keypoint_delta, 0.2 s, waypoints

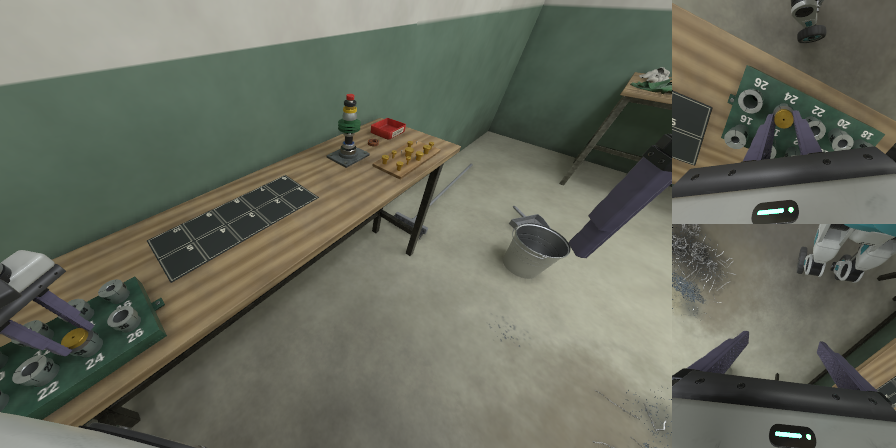R 361 222 180, 0 100 0, -98 0 21, 128. L -478 459 180, 0 100 0, -20 0 -98, 34. Base. Camera 547, 0 70 72, 100 0 0

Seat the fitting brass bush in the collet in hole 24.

R500500500 L502505500503501533489500467 B500500499
